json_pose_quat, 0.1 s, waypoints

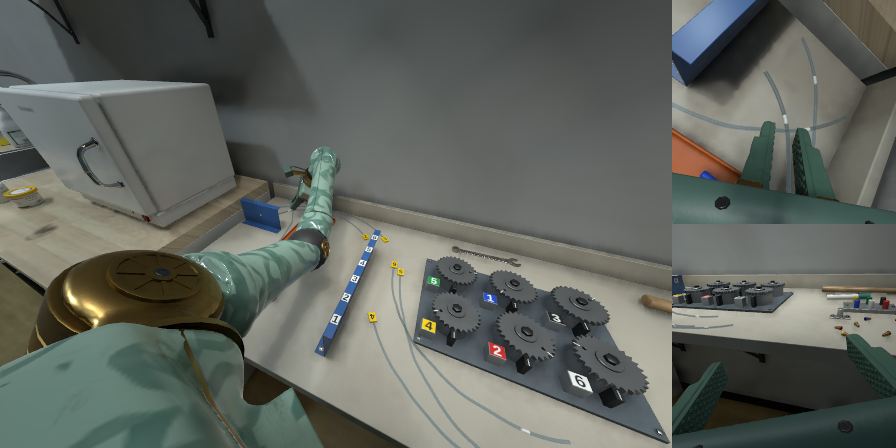R 375 -420 59, 71 70 -7, 70 -69 19, 110. L 460 691 48, -29 53 -80, 62 74 27, 18. Base. Head 52 36. Camera 157 69 452, 50 64 -59, 79 -62 0
{"right": {"position": [0.375, -0.420, 0.059], "rotation": [0.196, -0.647, -0.341, -0.653], "gripper": 0.110}, "left": {"position": [0.460, 0.691, 0.048], "rotation": [0.230, -0.285, -0.904, -0.220], "gripper": 0.018}, "base": [0.000, 0.000, 0.000], "head": [0.906, 0.628]}

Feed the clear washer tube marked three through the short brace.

{"right": {"position": [0.376, -0.420, 0.059], "rotation": [0.196, -0.647, -0.342, -0.653]}, "left": {"position": [0.462, 0.694, 0.045], "rotation": [0.230, -0.289, -0.902, -0.223], "gripper": 0.017}, "head": [0.902, 0.627]}
